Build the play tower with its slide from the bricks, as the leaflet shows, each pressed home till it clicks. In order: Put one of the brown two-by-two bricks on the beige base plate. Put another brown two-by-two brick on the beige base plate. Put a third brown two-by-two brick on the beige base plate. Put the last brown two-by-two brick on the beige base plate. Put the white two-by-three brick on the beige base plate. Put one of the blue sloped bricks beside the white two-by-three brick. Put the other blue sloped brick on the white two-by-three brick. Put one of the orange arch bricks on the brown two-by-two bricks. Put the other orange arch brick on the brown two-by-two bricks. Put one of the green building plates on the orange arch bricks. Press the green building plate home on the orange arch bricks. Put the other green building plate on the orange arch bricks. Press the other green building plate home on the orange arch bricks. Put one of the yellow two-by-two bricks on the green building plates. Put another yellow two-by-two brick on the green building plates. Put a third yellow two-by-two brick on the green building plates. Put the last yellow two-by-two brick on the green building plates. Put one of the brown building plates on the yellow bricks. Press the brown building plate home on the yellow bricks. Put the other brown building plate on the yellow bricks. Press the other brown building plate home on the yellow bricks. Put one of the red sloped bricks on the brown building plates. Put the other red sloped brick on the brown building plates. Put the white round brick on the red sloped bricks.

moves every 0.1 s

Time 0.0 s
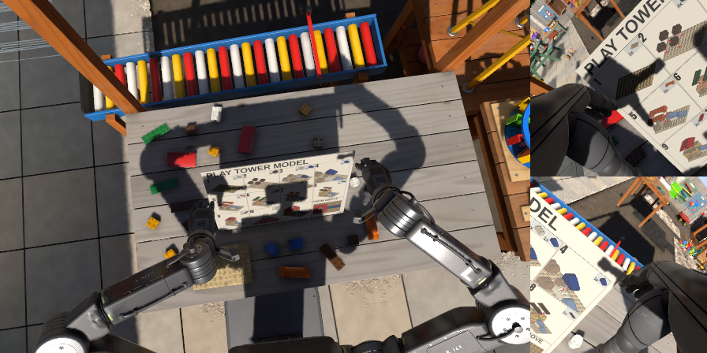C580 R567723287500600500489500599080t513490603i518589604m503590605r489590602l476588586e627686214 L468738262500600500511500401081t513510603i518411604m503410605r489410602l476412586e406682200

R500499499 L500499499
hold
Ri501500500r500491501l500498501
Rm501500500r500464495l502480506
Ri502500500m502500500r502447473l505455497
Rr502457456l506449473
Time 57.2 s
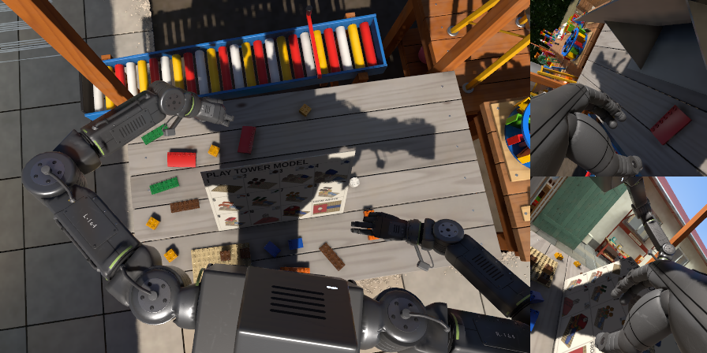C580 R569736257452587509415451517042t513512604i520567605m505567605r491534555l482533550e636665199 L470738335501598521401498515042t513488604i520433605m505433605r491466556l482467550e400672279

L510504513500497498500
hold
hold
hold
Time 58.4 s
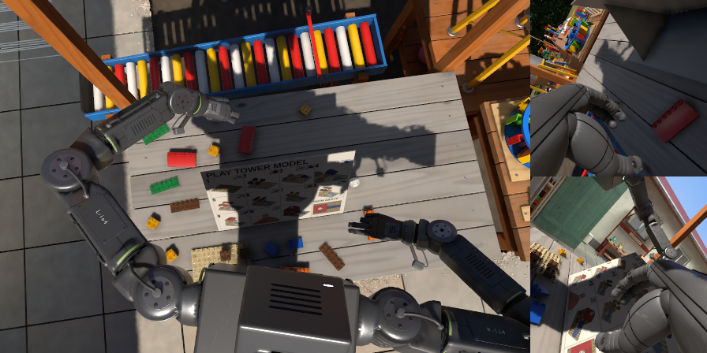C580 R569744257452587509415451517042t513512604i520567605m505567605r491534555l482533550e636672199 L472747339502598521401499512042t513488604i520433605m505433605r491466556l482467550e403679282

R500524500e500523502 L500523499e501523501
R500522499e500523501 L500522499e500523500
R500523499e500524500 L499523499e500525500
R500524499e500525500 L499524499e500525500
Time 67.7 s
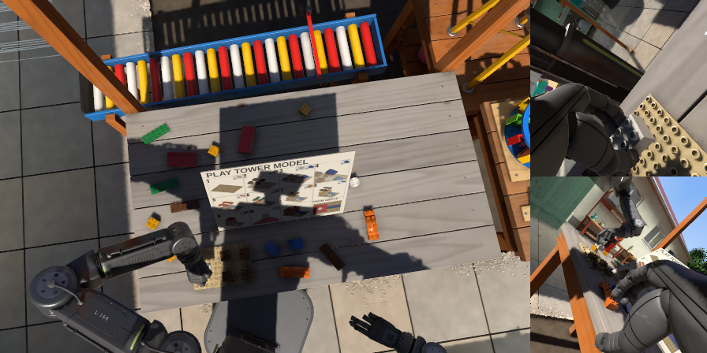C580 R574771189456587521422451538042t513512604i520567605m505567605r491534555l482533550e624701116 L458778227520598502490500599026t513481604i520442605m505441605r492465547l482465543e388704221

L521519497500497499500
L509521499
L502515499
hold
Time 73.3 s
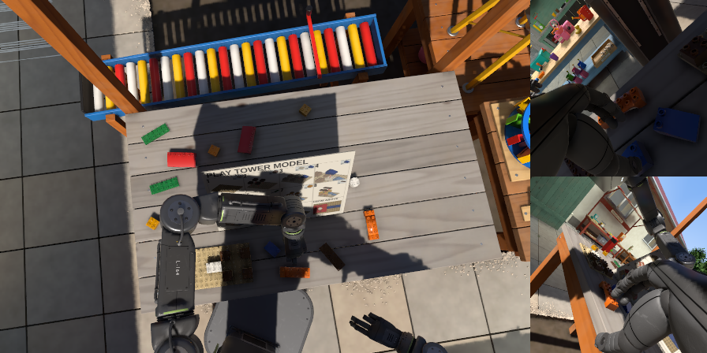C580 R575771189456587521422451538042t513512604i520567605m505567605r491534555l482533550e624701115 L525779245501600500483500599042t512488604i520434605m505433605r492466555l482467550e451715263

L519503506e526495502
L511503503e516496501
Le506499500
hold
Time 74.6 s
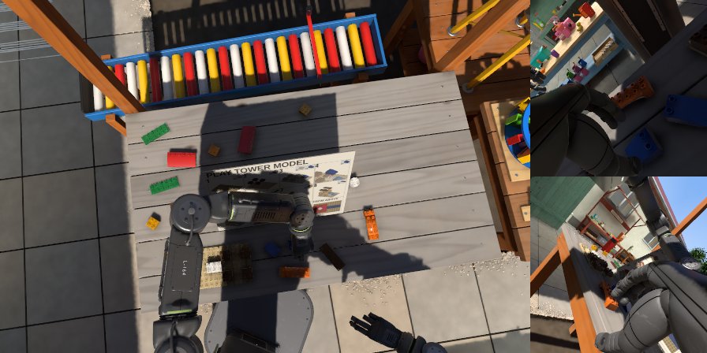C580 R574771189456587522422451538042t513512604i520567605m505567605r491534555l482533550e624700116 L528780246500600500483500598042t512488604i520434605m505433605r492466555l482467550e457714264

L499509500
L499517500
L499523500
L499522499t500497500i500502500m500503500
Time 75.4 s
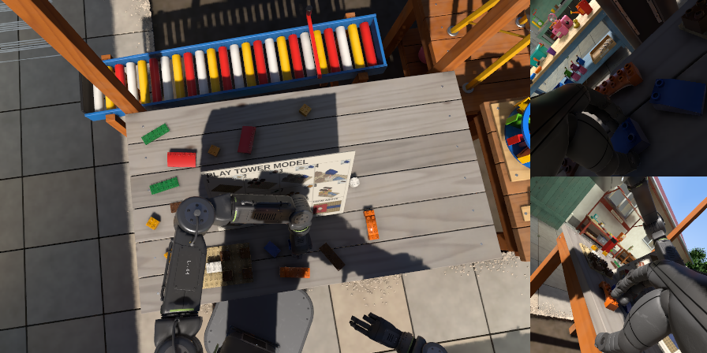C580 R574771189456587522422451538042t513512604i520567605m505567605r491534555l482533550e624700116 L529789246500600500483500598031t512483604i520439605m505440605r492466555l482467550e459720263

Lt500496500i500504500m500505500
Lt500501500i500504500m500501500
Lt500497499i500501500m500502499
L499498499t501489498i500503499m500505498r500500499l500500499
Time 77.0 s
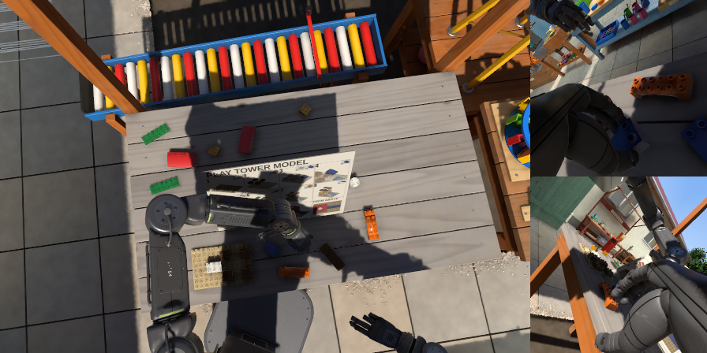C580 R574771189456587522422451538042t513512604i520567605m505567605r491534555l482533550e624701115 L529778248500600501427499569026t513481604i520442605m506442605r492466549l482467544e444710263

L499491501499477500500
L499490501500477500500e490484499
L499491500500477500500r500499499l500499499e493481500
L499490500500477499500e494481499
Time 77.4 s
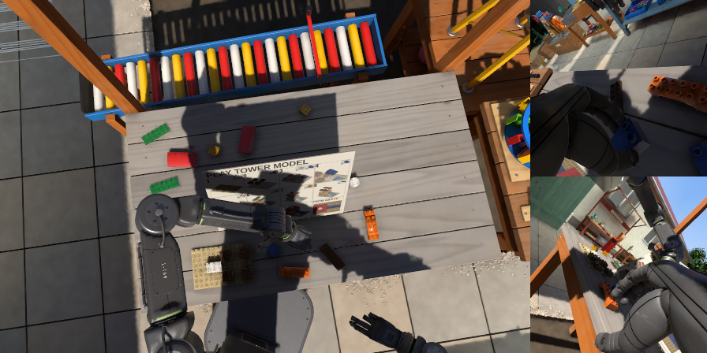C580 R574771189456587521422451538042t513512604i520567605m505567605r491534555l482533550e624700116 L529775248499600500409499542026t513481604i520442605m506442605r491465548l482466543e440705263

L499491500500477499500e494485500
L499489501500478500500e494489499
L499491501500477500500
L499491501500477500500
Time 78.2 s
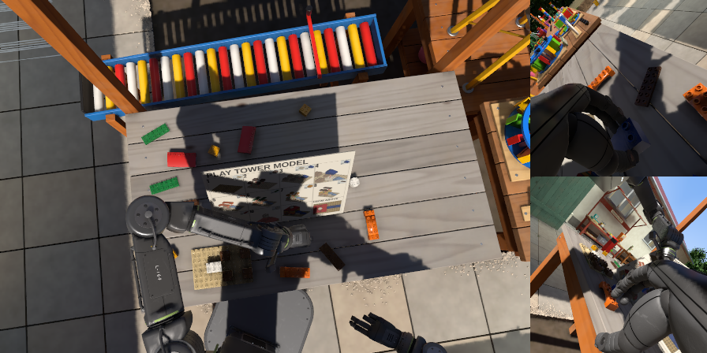C580 R574771189456587522422451538042t513512604i520567605m505567605r491534555l482533550e624701116 L529769249499600500400499492026t513481604i520442605m506442605r492465547l482465543e435703262

hold
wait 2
R499498500 L499498499
R499493499e500494500 L499494499e501493500
R499486499e500487500 L499486500e501485500
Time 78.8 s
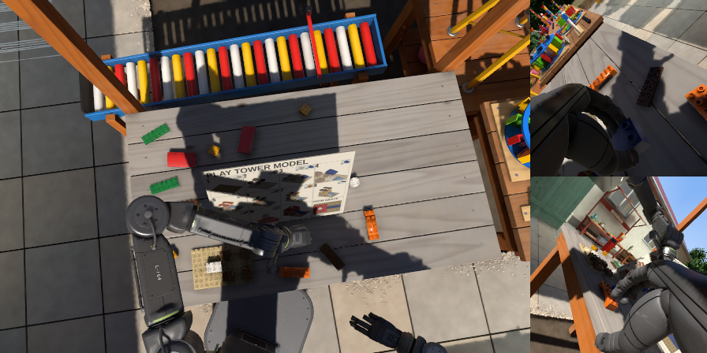C580 R574771189456587522422451538042t513512604i520567605m505567605r491534555l482533550e624700115 L529769249499600500400499491026t513481604i520442605m506442605r491465547l482465543e435702262

R499478499e500478501 L499478500e501477500
R499472500e500474500 L499472499e500473500
R499466500e499471498 L499467499e500469500
R499467500e499471498 L499467499e500470500
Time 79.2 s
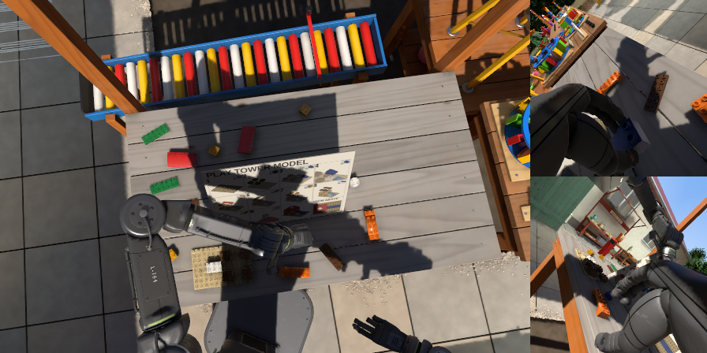C580 R574761189456587521422451538042t513512604i520567605m505567605r491534555l482533550e624691115 L529759249499600500400499492026t513481604i520442605m506442605r491465547l482465543e435693262

R499470499e500472500 L499470500e500472500
R499473499e500473501 L499472499e500473500
R499474500e501474501 L499474500e500474500
R499473500e500474501 L499473499e500473500
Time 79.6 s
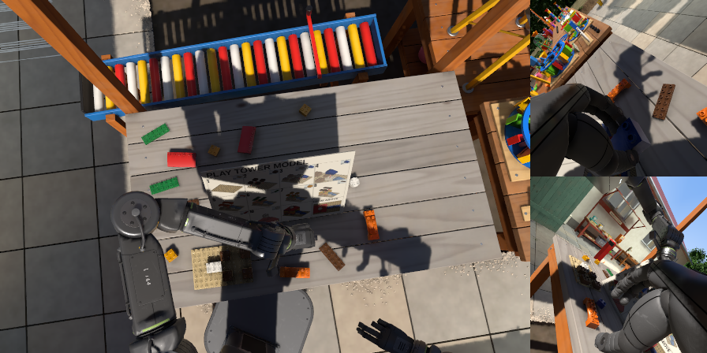C580 R574751189456587521422451538042t513512604i520567605m505567605r491534555l482533550e624681115 L529749249499600500400499491026t513481604i520442605m506442605r491465547l482465543e435683262

R499473500e500474501 L499474499e500474500
R499474499e500475501 L499475499e500475500
R499476499e500476501 L499476499e500476500
R499477499e500478501 L499477500e500477500
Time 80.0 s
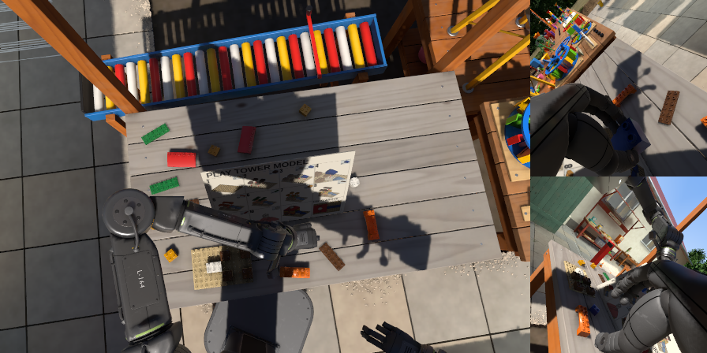C580 R574742189456587522422451538042t513512604i520567605m505567605r491534555l482533550e624672115 L529740249499600500400499492026t513481604i520442605m506442605r491465547l482465543e435674262

R499480499e501480502 L499480500e500479500
R499486499e502482504 L499486499e501484500
L499493499
hold
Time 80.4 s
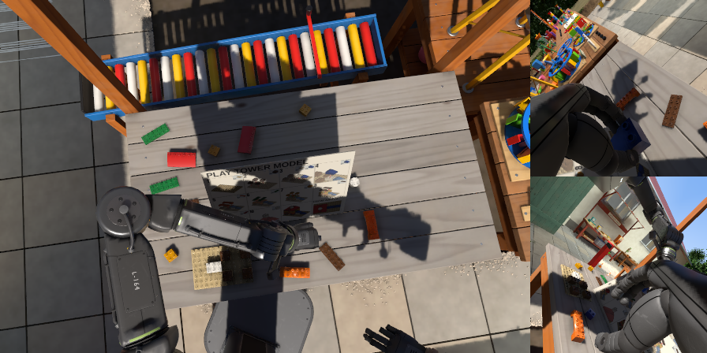C580 R575736189456587522422451538042t513512604i520567605m505567605r491534555l482533550e624666115 L529734249499600500400499492026t513481604i520442605m506442605r491465547l482465543e436668262

hold
hold
hold
L492503498501494499500
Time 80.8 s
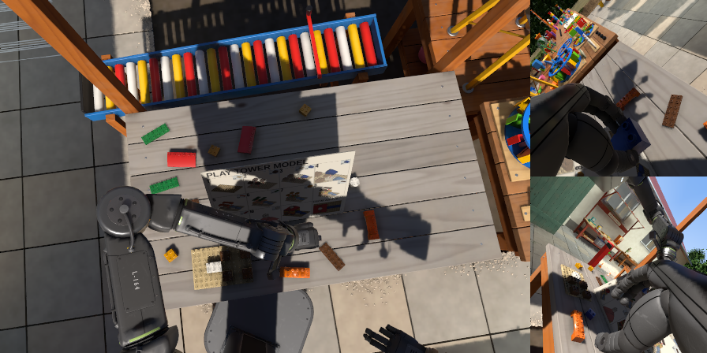C580 R575736189456587522422451538042t513512604i520567605m505567605r491534555l482533550e624666115 L529735249499600500400499491026t513481604i520442605m506442605r491465547l482465543e436668262

L486508497502488498500
L479513496502484498500
L476515496502484498500
L475516495502484498500
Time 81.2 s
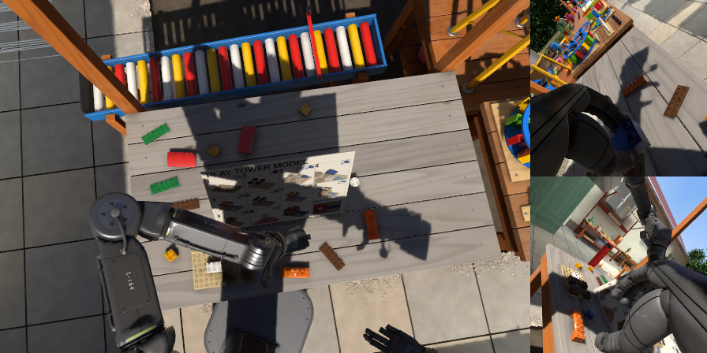C580 R575736189456587522422451538042t513512604i520567605m505567605r491534555l482533550e624666115 L523739248501600502403502475026t513481604i520442605m506442605r491465547l482465543e429674259

L475516495502483498500
R499499500 L474517495502483499500
L473517494502483499500
L472517494501484499500
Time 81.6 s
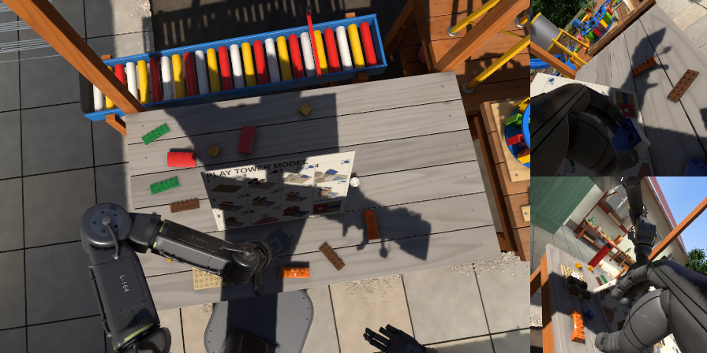C580 R574736189456587521422451538042t513512604i520567605m505567605r491534555l482533550e624666116 L513745246502600505412504454026t513481604i520442605m506442605r492465547l482465543e421682254

L471517493501483499500
L470517493500483500500e482511485
L470517493500483500500
L469517493500484500500
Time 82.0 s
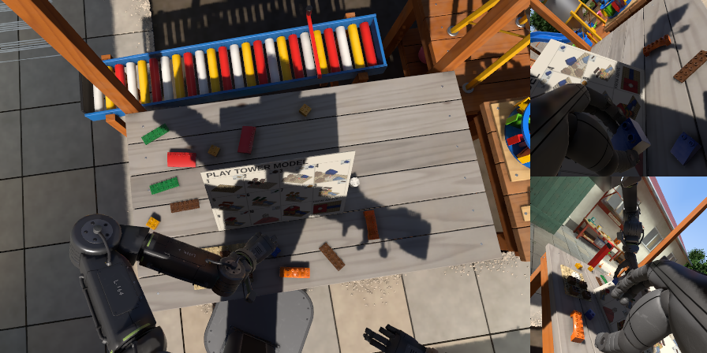C580 R574736189456587522422451538042t513512604i520567605m505567605r491534555l482533550e624665116 L502752244502600506423505436026t513481604i520442605m506442605r491465547l482465543e414687248

L468517493500484500500
L468516492500483500500
L468516492500483500500
L468517491499483500500
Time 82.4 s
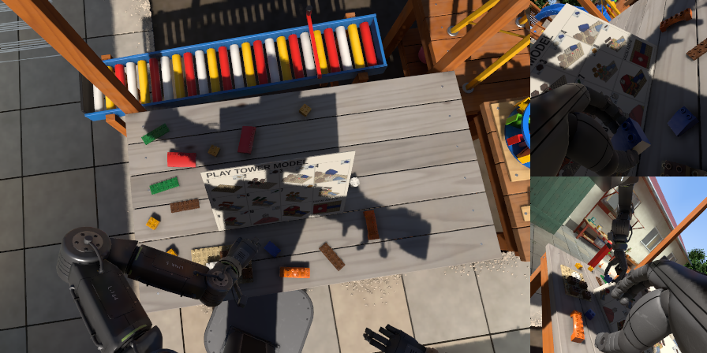C580 R574736189456587521422451538042t513512604i520567605m505567605r491534555l482533550e624665116 L491758241501600506438505422026t513481604i520442605m506442605r491465547l482465543e407690242

L468517491499483501500
L468517490499483501500
L468516490499483500500
L469516489499484500500e490501489
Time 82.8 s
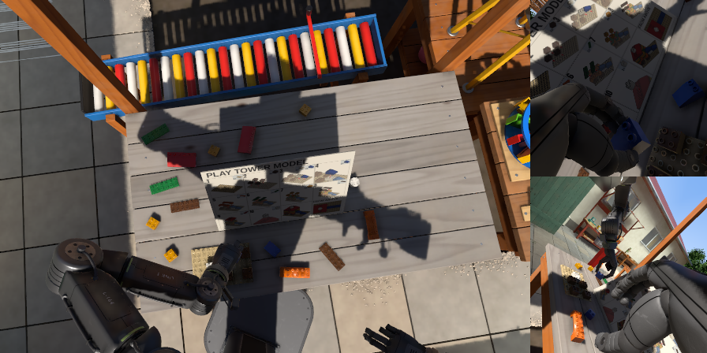C580 R574736189456587521422451538042t513512604i520567605m505567605r491534555l482533550e624666116 L481763239500600504454504411026t513481604i520442605m506442605r491465547l482465543e402692236

L469515489500484500500
L470515489500483500500
L470516488499483500500
L471516488499483500500t502482495m499510496r500499499
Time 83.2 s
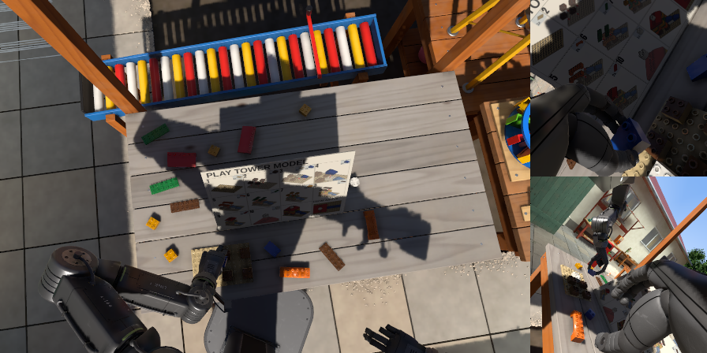C580 R574736189456587522422451538042t513512604i520567605m505567605r491534555l482533550e624666116 L469770234499600503475503403026t513481604i520442605m506442605r492465547l482465543e399692232

L471516487499483500500
L472515487499483500500e490507480
L472515488499484500500e487508472
L471515488499484500500e486507469
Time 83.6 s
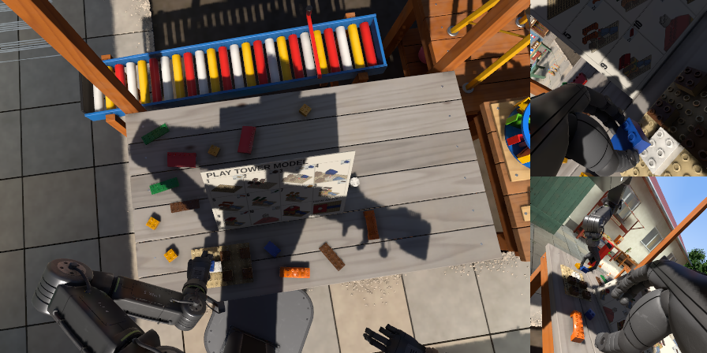C580 R574736189456587521422451538042t513512604i520567605m505567605r491534555l482533550e624666116 L459775230499600502496502400026t513481604i520442605m505442605r492464547l482465543e396694225

L472516489499484500500e487505473
L478516490499486499500e492505481
L484517493499490499500
L492517496499494499500
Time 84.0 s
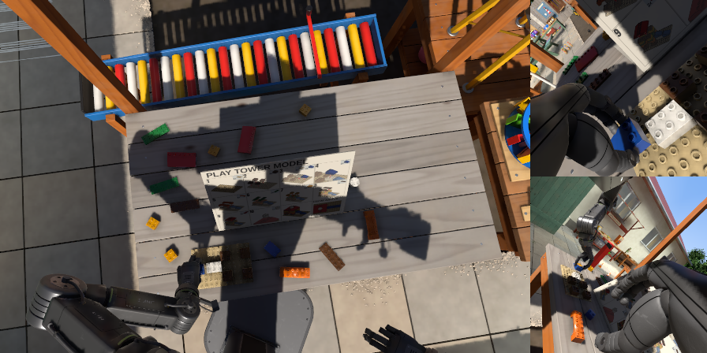C580 R574736189456587522422451538042t513512604i520567605m505567605r491534555l482533550e624666116 L452780227500600501511501401026t513481604i520442605m505442605r492464547l482465543e393696218

L496516498
L499511499
hold
hold
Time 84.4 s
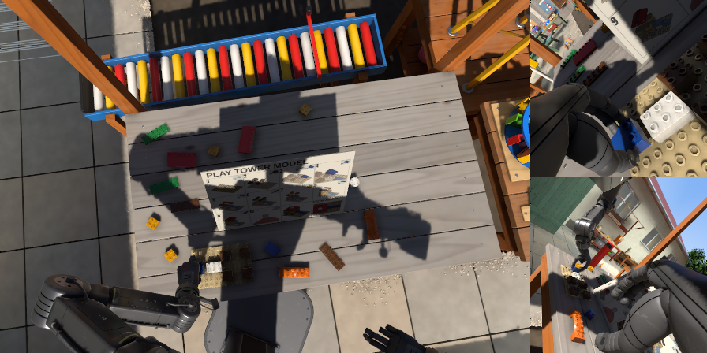C580 R574736189456587522422451538042t513512604i520567605m505567605r491534555l482533550e624666116 L451785226500600500513500401026t513481604i520442605m505442605r492464547l482465543e394698217

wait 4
L501500500
hold
hold
hold
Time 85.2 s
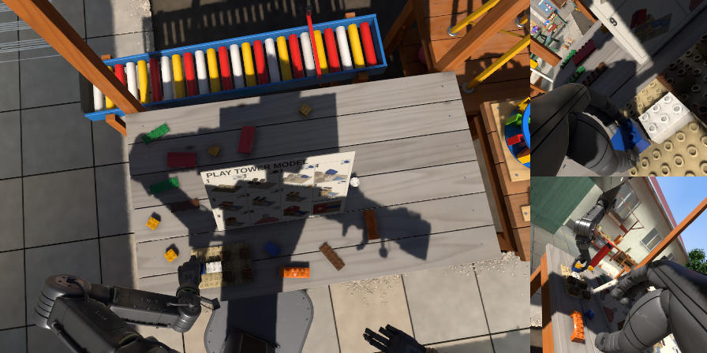C580 R574736189456587522422451538042t513512604i520567605m505567605r491534555l482533550e624666116 L452785226500600500513500401026t513481604i520442605m505442605r492464547l482465543e394699217

L502500500501502500500
L504501500501504500500t500482495i500508498
L503502500
L501502500
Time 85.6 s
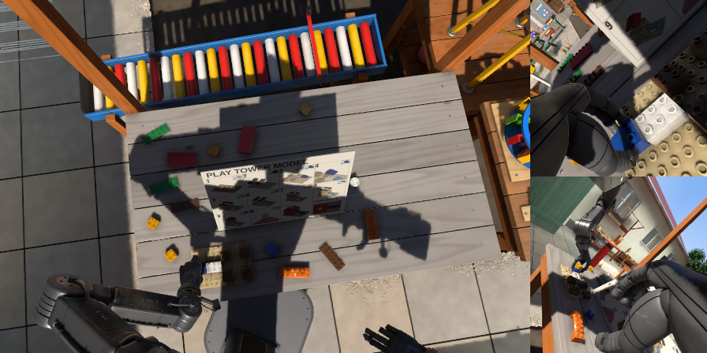C580 R574736189456587522422451538042t513512604i520567605m505567605r491534555l482533550e624666116 L453786226500600501510501400026t512481604i521442605m505442605r492464547l482465543e394699217

L500502500
L500503500
L500504500
L499505499
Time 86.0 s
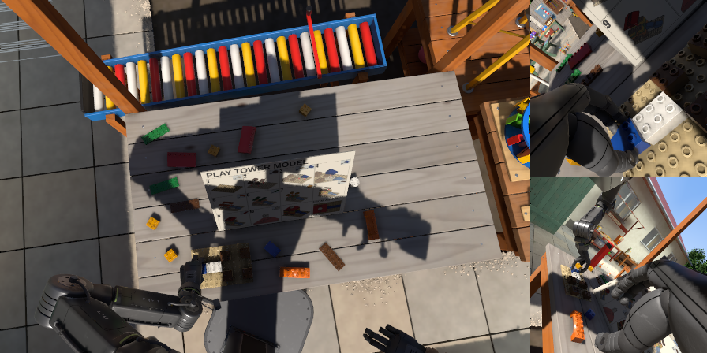C580 R574736189456587522422451538042t513512604i520567605m505567605r491534555l482533550e624666116 L453787227500600501510501400026t512481604i521442605m505442605r492464547l482465543e395700217

hold
hold
hold
L500504499499500500500t503471490i498513496m499515494r500500501
L499507500t505458480i497521493m499522490
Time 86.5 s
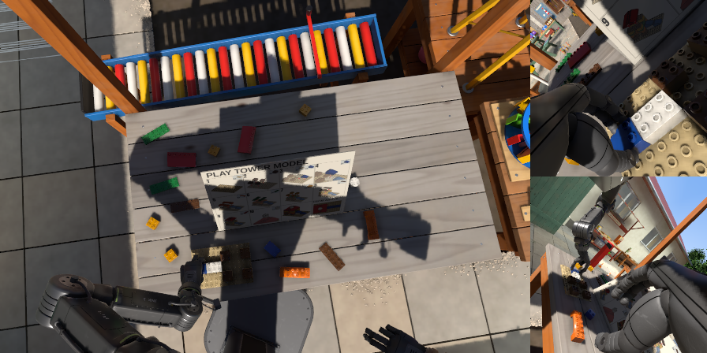C580 R574736189456587522422451538042t513512604i520567605m505567605r491534555l482533550e624666116 L453788227500600500510500401026t513481604i521442605m505442605r492464547l482465543e395700217

L499508500t505457478i497521492m499522489
L499509499t505457477i496522492m498523489r500499500
L500509499i496521492
L500507499499501501500t505457477
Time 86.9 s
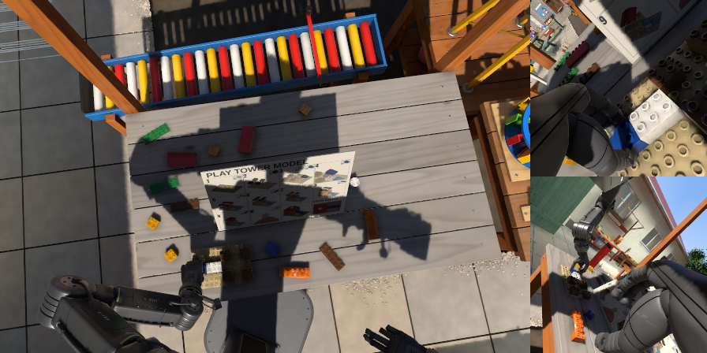C580 R575736189456587522422451538042t513512604i520567605m505567605r491534555l482533550e624666116 L453788227500600500510500400025t511480604i519442605m501443605r492464547l482465543e395701217

hold
hold
hold
L498503499
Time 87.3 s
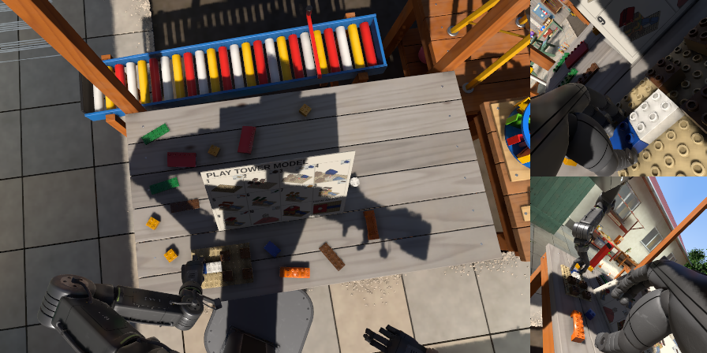C580 R575736189456587522422451538042t513512604i520567605m505567605r491534555l482533550e624666116 L453788227499600500509500400025t512480604i520442605m501443604r492464547l482465543e395701217

L498500499t505466486i498517495m503518493
L498499499t501487497i499506499m502506498
Lt500501500i500499500m500500499
Lm499499500
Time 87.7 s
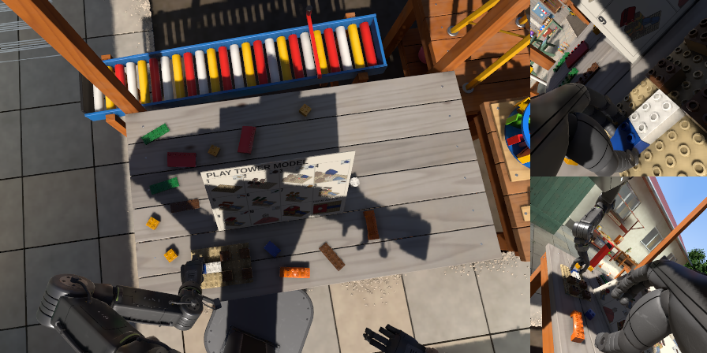C580 R574736189456587521422451538042t513512604i520567605m505567605r491534555l482533550e624666116 L453788227499600499509499400027t512482604i519441605m502442605r492464547l482465543e395701217

Lt500501500i500498500m499499500
Lt500501500i500498500m499498500
Lt500506500i500494500m500494500r500501501l500501501
L499500500t500508499i500492500m502491500l501502502
Lt500505500i500495500m503494500r500501503l500501504
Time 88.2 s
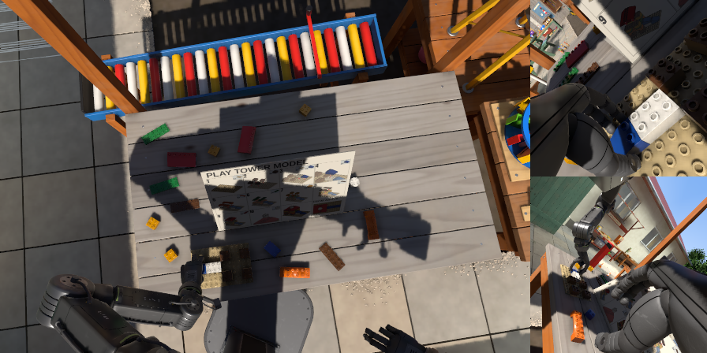C580 R574736189456587522422451538042t513512604i520567605m505567605r491534555l482533550e624666116 L453788226499600499509499400040t512488604i520435605m501435605r492464548l482466544e395701217

Lt501501500i500499500m503498500r500502504l500501503
Lm503500500r500501505
Lr500501504l500500501
L500498499t500499500r500500503l500500501
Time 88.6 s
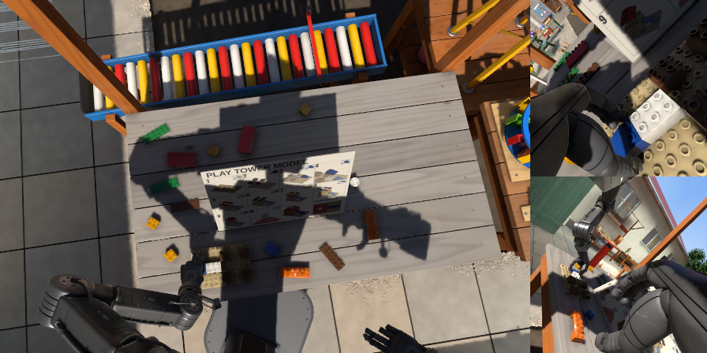C580 R574736189456587522422451538042t513512604i520567605m505567605r491534555l482533550e624666116 L453788226499600499509499400043t513489604i520434605m505433605r492466553l482467547e395701217

L502487500l500500501
L506477501500502500500l500500501
L521478505500508499500l501500501
L536485508501515500500l501500501
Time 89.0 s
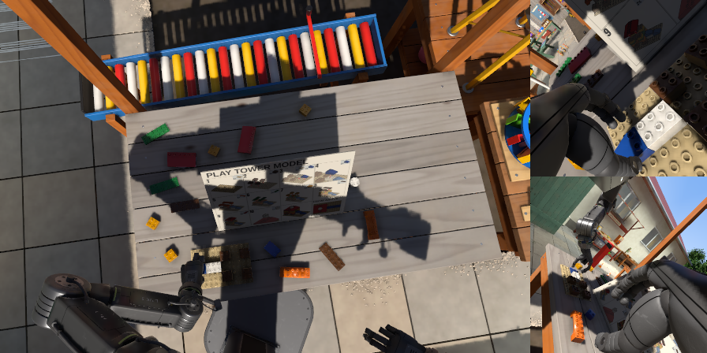C580 R574736189456587522422451538042t513512604i520567605m505567605r491534555l482533550e624666116 L455782227499600499506499400042t513488604i520434605m505433605r492466555l482467548e394699218

L549493511501520500500l500500501e516518513
L553496513501521500500l500500502
L555497514500522499500
L555497513500522499500
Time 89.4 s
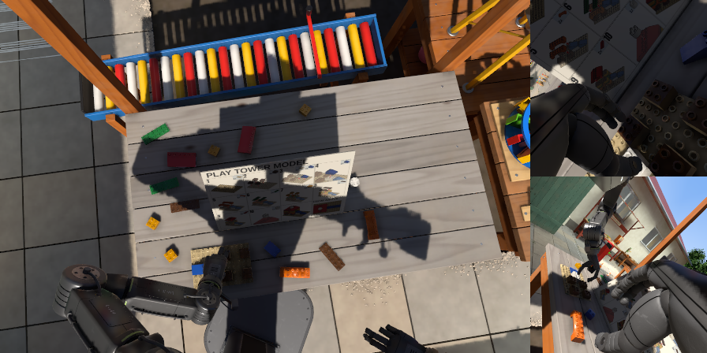C580 R574736189456587522422451538042t513512604i520567605m505567605r491534555l482533550e624666116 L474780232499600500481500402042t513488604i520434605m505433605r492466555l482467550e401706222

L555497512500522499500
L554497512500522499500e530517520
L552497513500521500500e531513522
L550497512500520499500e532511522
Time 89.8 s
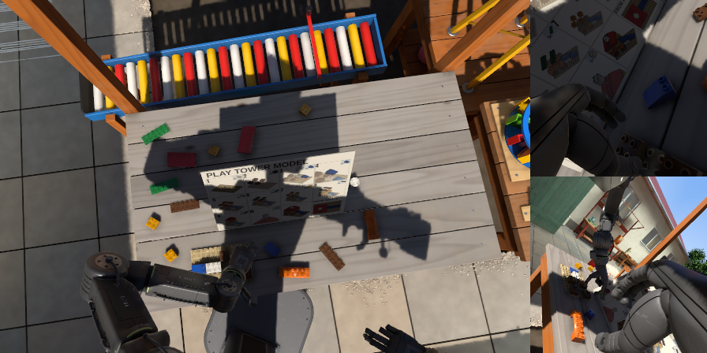C580 R574736189456587522422451538042t513512604i520567605m505567605r491534555l482533550e624666116 L493780237499600500455500410042t513488604i520434605m505433605r492466555l482467550e411712229

L545497510500518499500e529508519
L539498509500516499500
L530500507500512500500
L522502505500509499500
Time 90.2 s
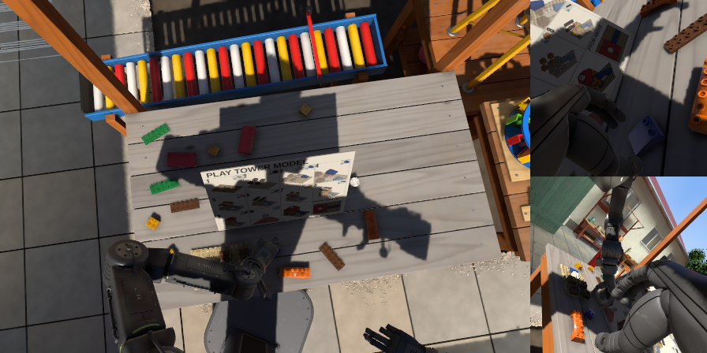C580 R575736189456587522422451538042t513512604i520567605m505567605r491534555l482533550e624666116 L508779240499600500438500421042t513488604i520434605m505433605r492466555l482467550e421715235

L513502502500505499500
L505501501
hold
hold
hold
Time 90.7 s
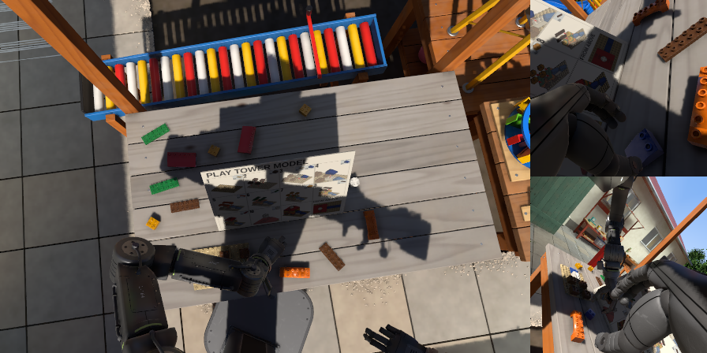C580 R574736189456587522422451538042t513512604i520567605m505567605r491534555l482533550e624666116 L512780241500600500435500424042t513488604i520434605m505433605r492466555l482467550e424716236

hold
L498500499
hold
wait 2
L499508500
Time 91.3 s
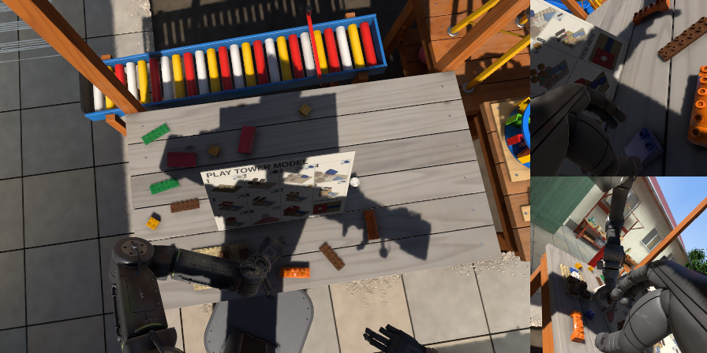C580 R574736189456587522422451538042t513512604i520567605m505567605r491534555l482533550e624666116 L511780241500600500435500424042t513488604i520434605m505433605r492466555l482467550e423716236

L499516500
L499522499
L499522499500501500500t500497500i500503500m500502500
L499517499t500495500i500505500m500505500
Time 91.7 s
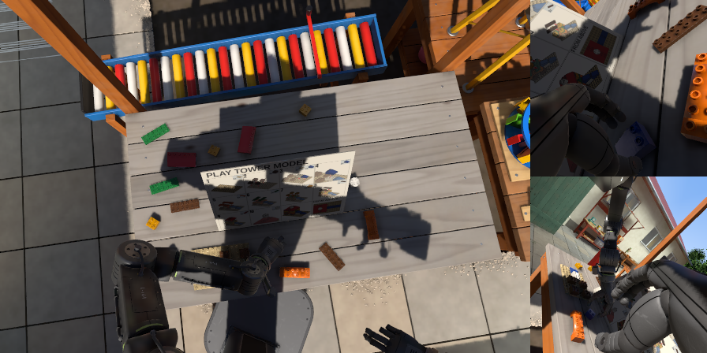C580 R574736189456587522422451538042t513512604i520567605m505567605r491534555l482533550e624666116 L511786241500600500435500424041t513488604i520434605m505433605r492466555l482467550e425718235

L500511500t500495500i500505500
Lt500496500i500505500m500505500
Lt500496500i500504500m500505500
L499500499t500496500i500504500m500505500
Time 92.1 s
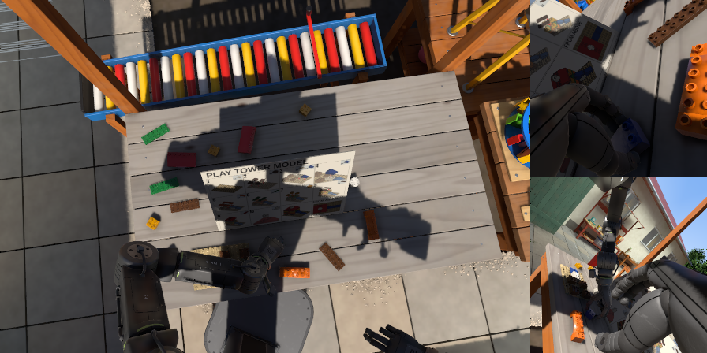C580 R575736189456587522422451538042t513512604i520567605m505567605r491534555l482533550e624666116 L512789241500600500434500425030t513483604i520440605m505440605r492466555l482467550e425719234

Lt500501500i500499500m500505500
Lt500496499i500502499m500501499
L498498499t501489498i500505499m500503499r500500498l500500498
L496488499500498500500t501481495i499508498m500506497
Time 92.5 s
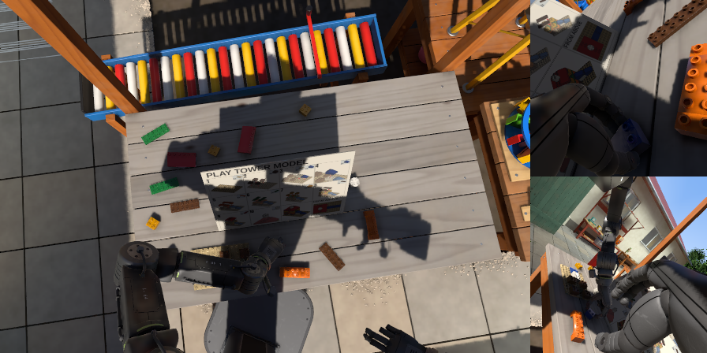C580 R574736189456587522422451538042t513512604i520567605m505567605r491534555l482533550e624666116 L512789241500600500434500425028t513482604i520441605m505441605r492466555l482467550e425719234

L491477498501496500500i499508498m500508497r500500497l501500498e492491504
L480474494501490500500t501483496i499510498m500509497l501499498
L468478491500484500500r500500498
L460483488500480500500r500500498l500500498
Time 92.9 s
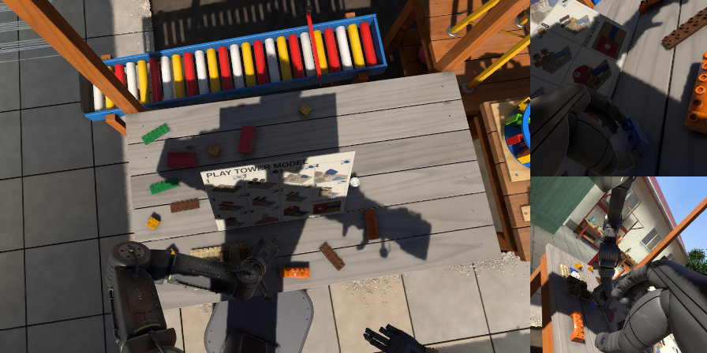C580 R575736189456587521422451538042t513512604i520567605m505567605r491534555l482533550e624666116 L506782239500600500443500418027t512481604i520442605m505442605r492466552l483466547e420716233

L458486488500478500500i499509498r500500498l500500498
L457489487500478500500
L458491488500478500500r500500498l500500498
L459493488500478500500e471501459
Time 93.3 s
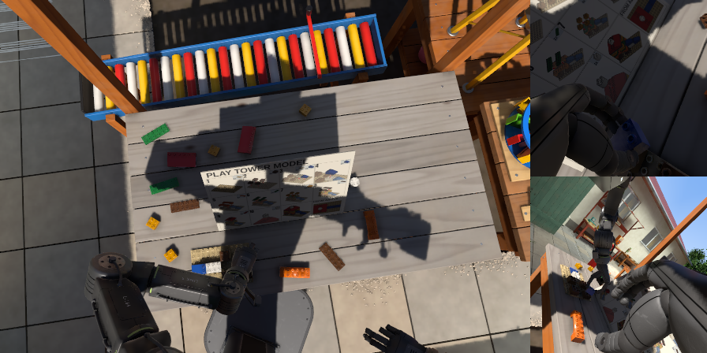C580 R574736189456587521422451538042t513512604i520567605m505567605r491534555l482533550e624666116 L491777235500600500466500406027t512481604i520442605m505442605r492466550l482466545e410713227

L459495488500478500500t502482496r500499498l500499498e469509435
L457497487500478501500e470509423
L455499487501478501500e475502428
L457501489501479501500e481495442
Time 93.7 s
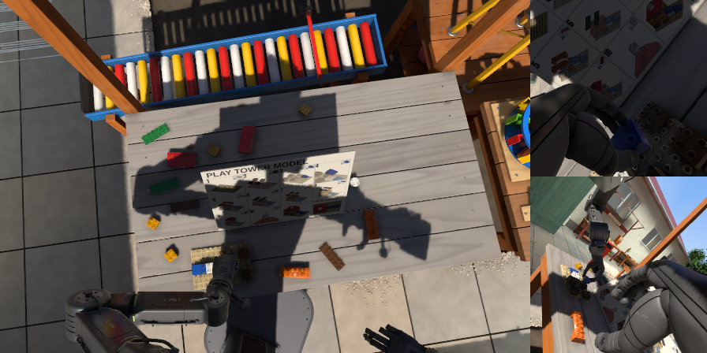C580 R574736189456587522422451538042t513512604i520567605m505567605r491534555l482533550e624666116 L477775231501600499493499400027t512481605i520442605m505442605r492465548l482465543e400715204

L461505490501481501500r499499499e485492454
L472510493501486501500e493496464
L482515495501491501500e499502471
L491513498e502504481
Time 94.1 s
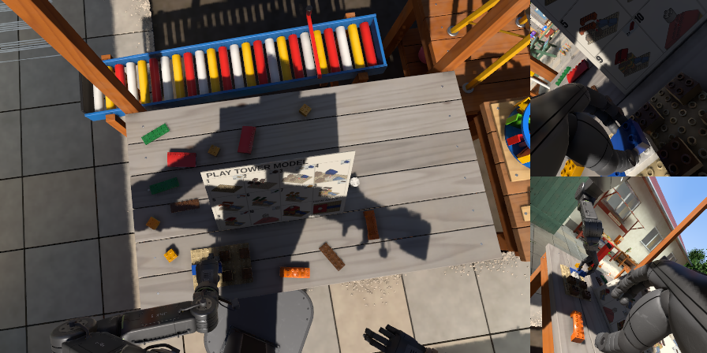C580 R574736189456587522422451538042t513512604i520567605m505567605r491534555l482533550e624666116 L466778228500600500511500401027t512481605i520442605m505442605r491464547l482465543e396713190

hold
hold
L500500500
Lt503482495r500499500
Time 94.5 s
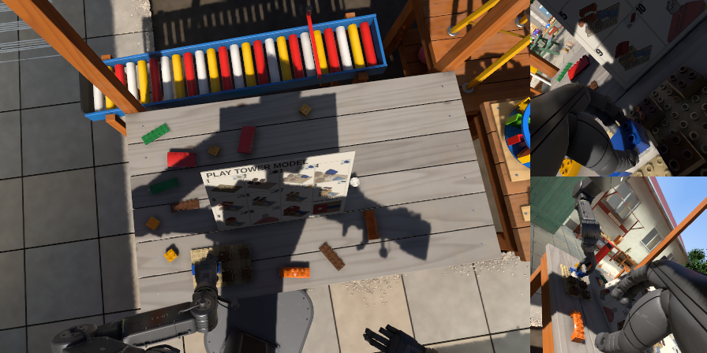C580 R574736189456587522422451538042t513512604i520567605m505567605r491534555l482533550e624666116 L465780228499600501513501401027t513481605i520442605m505442605r491464547l482465543e397714188

hold
hold
hold
L501500500
hold
